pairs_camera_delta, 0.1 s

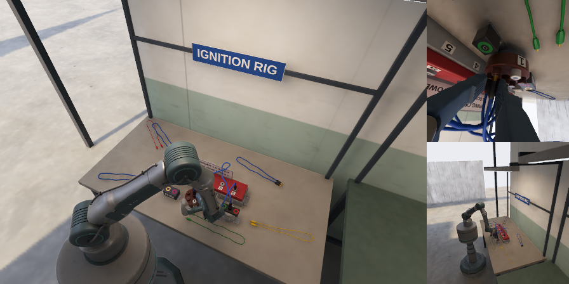R -75 285 1235, -31 -6 95, -94 19 -29, 23. Base. Camera 1179, 2 -70 -71

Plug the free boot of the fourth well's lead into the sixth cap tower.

position x=-1 y=-5 z=+1 rotation rx=-8.2 ry=+1.7 rz=-2.6
